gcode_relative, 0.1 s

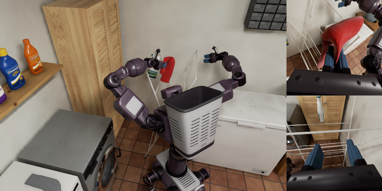R 491 -646 456, 76 55 -33, 63 -74 23, 57. L 452 -115 559, 7 -92 -39, -99 -11 7, 8. Camera -647 747 1299, 68 -41 -61, -52 -86 -1

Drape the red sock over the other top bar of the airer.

T2 G91 G1 X-5.2 Y-28.6 Z7.0 A-0.7 B-0.3 C-1.4 S4.5
